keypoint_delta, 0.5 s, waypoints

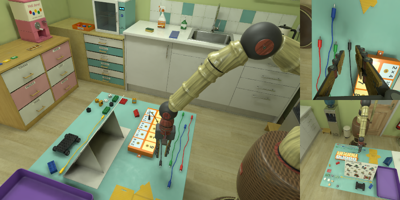R 109 791 605, 0 100 -3, -100 0 8, 30. Base. Camera 887, 4 60 80, 100 -6 0

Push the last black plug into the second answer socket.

R499502484492501544513501475 B500500500
